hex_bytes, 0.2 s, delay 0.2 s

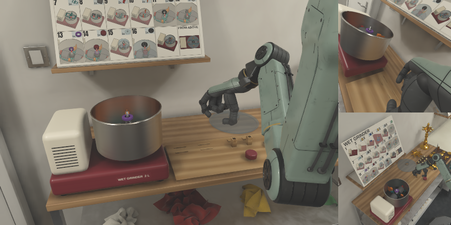R 148 385 739, -12 99 -5, -68 -4 73, 29, tips 22 22 129, 22 89 131, 8 52 89, -13 49 79. Base. Camera 562, -1 43 90, 100 3 0

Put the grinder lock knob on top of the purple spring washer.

6706BE92B8317B6760BEA800800800800800800800800800800800800800800800
